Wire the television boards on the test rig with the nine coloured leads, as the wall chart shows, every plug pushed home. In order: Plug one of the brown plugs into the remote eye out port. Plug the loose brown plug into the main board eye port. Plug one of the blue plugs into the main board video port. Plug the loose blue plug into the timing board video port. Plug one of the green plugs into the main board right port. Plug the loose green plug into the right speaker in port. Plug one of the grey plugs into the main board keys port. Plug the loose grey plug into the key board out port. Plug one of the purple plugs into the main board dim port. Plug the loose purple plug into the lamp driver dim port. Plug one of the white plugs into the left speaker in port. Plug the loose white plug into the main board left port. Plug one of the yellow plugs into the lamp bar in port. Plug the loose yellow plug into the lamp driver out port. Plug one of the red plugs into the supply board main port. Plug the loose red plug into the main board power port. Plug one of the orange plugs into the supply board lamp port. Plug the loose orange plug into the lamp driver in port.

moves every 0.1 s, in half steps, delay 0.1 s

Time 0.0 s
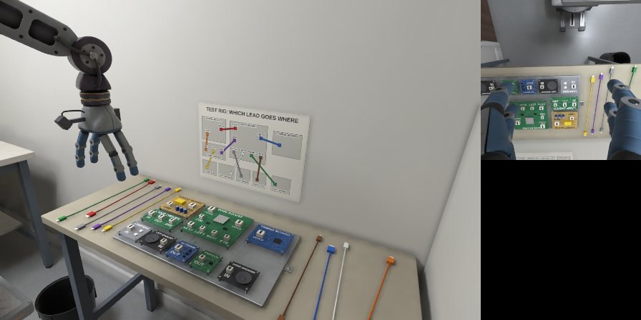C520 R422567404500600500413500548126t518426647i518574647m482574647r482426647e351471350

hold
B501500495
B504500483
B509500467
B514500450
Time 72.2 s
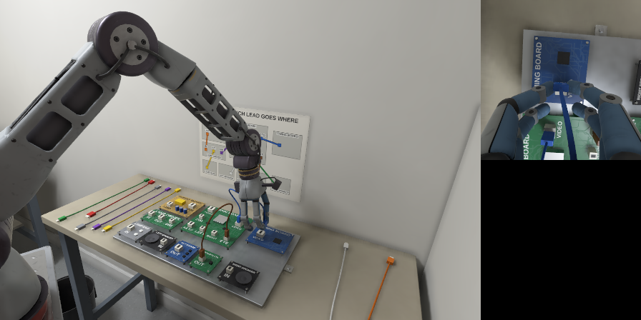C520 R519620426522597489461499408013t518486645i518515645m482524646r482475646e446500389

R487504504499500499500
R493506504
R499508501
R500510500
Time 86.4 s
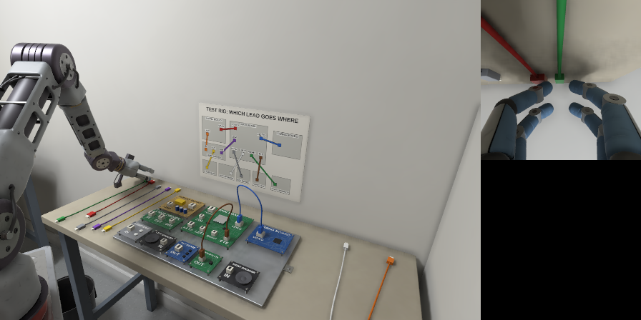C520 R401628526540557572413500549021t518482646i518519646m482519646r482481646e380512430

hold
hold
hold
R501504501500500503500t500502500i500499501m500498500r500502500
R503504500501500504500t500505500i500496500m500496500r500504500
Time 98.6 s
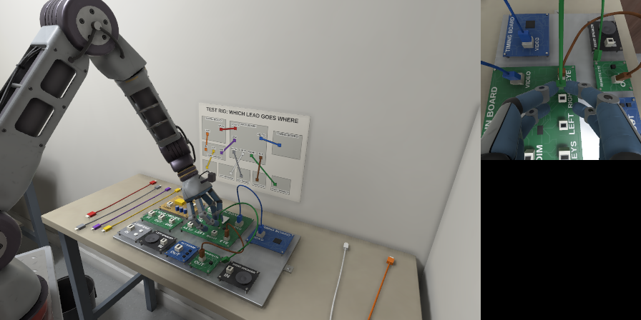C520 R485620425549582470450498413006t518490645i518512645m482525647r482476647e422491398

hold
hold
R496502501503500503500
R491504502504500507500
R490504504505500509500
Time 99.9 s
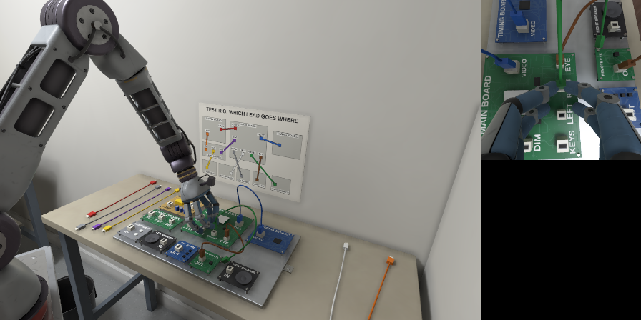C520 R482623427541587474451497413006t518490645i518512645m482525647r482476647e423491397

R499508501505500509500
R500508500507500513500
R497508500508500514500
R500510500509500516500
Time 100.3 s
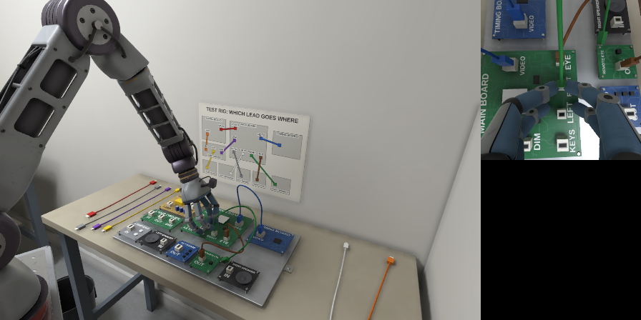C520 R481624427537590476451497413006t518490645i518512645m482525647r482476647e424491396

R497512500509502516500
R500514500509502516500
R500516500508500514500
R501514499507500510500
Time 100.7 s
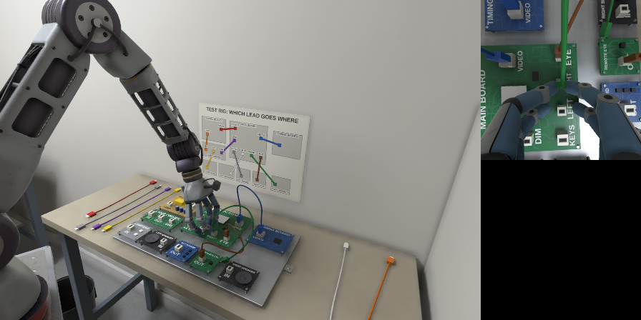C520 R481625427528594481451497413005t518491644i518512645m482525647r482476647e426491394

R501518499
R500522497501500504500
R500524497
hold
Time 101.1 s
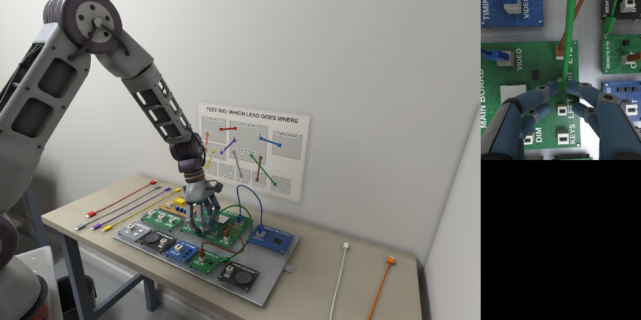C520 R481625427525595483451497413005t518491644i518513645m482525647r482476647e427491393

hold
R500510497
R500502497
R500500497
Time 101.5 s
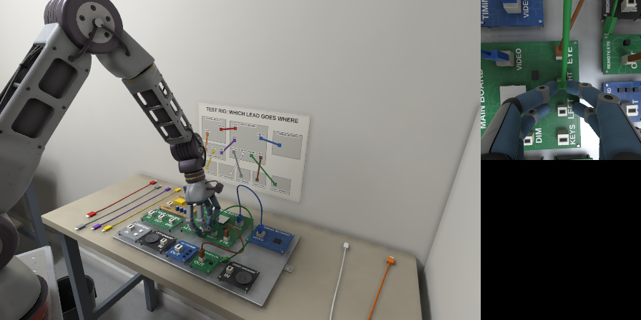C520 R481625427525595483451497413005t518491644i518512645m482525647r482475647e427491393

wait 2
Rt500526484i500461474
Rt500509496i500485494
Rt500499500i500500501
Rm500501500r500499500
Ri500501500m500502500r500498500
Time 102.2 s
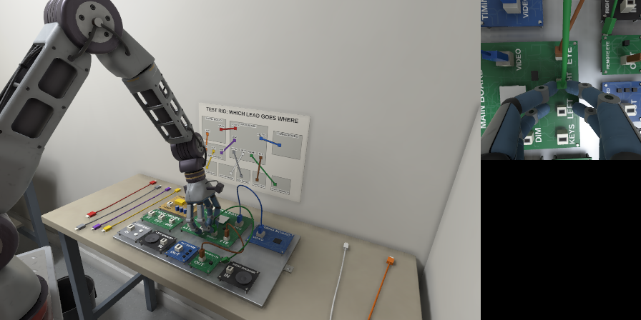C520 R481625427524596483451497413009t518489645i518514646m482525647r482475647e427491393

Rt500500499
Rt500498500i500502499m500504500r500496500
Rt500490501i500509500m500507500r500494500
Rt500485502i500512500m500506500r500493500
Rt500488501i500510500m500503500r500493500
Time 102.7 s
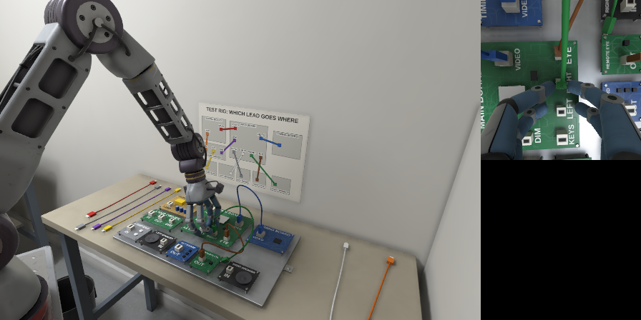C520 R481625427524596483451497413020t518483645i518519646m482530647r482471647e427491393

Rt500494501i500505500m500499500r500494500
Rm500498500
Rm500497500r500497500
Rm500497500
Rm500497500
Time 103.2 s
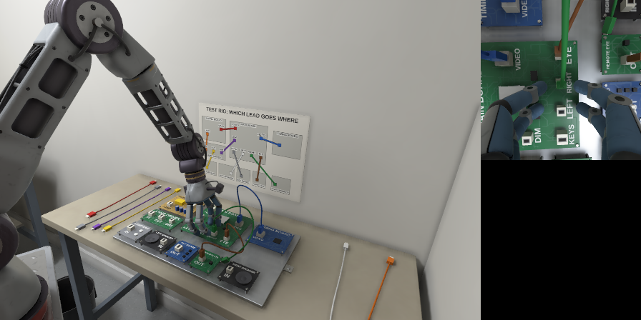C520 R481625427524596483451497413036t518474647i518526646m482530647r482466647e427491393

Rm500497500r500499500
R499498501r500500499
R496488504r500501500
R488472508r500502500
R480452513500502500500r500503501
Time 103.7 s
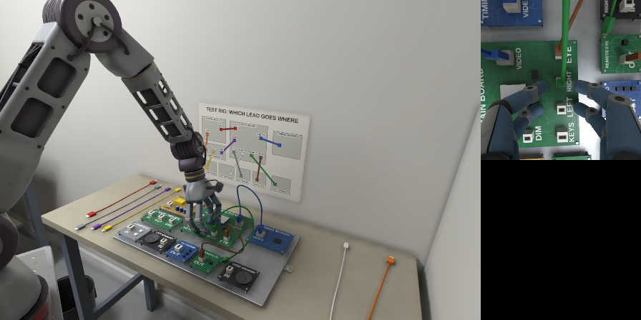C520 R480624427524596483451497413036t518474647i518526646m482526647r482466646e427490393

R474440516r500503500
R474436519501502499500r500504500
R477440516
R481452512500502500500r500504500
